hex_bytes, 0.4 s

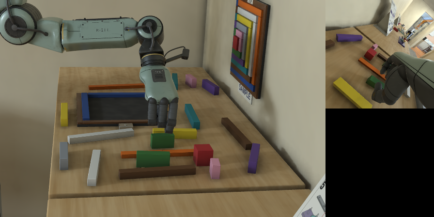R 26 501 1270, 1 100 0, 22 0 -98, 18, tips 22 31 129, 23 82 130, 8 53 90, -14 48 80. Base. Camera 542, 1 33 94, 100 -5 0

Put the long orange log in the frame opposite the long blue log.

7E98038D07F07E881CEC88008338008117A8801800800800800800800800800800
